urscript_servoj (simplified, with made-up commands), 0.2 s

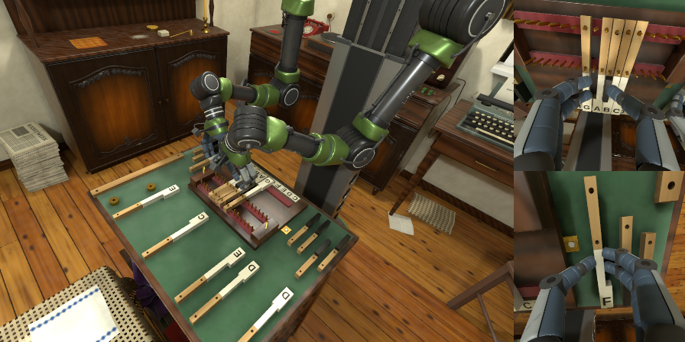R joints 10 -10 119 42 -107 91, 411 -208 803, 10 0 -99, -1 -100 0, 6, tips 0 -12 144, 12 11 146, -12 11 146. L joints -24 15 100 38 -105 131, 459 -21 860, -20 8 -98, -2 -100 -7, 21, tips 0 19 145, 12 -19 147, -12 -18 147. Torso joints 582. Base. Camera 869 364 1397, -58 -47 -66, -70 71 11
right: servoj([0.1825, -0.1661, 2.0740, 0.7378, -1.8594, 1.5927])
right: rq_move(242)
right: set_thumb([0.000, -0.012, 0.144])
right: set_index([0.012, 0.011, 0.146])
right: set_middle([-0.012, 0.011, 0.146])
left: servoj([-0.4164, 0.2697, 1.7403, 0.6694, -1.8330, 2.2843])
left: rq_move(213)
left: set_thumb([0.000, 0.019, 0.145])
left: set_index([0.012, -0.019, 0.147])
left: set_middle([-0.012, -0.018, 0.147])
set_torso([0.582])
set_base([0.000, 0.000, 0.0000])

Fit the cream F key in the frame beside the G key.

right: servoj([0.1310, -0.1473, 2.1354, 0.7465, -1.8858, 1.6859])
right: rq_move(255)
right: set_thumb([0.000, 0.016, 0.128])
right: set_index([0.012, -0.011, 0.134])
right: set_middle([-0.012, -0.012, 0.135])
left: servoj([-0.2998, 0.3308, 1.6884, 0.6896, -1.8734, 2.1773])
left: rq_move(212)
left: set_thumb([0.000, 0.019, 0.146])
left: set_index([0.012, -0.019, 0.146])
set_base([0.000, 0.000, -0.0002])
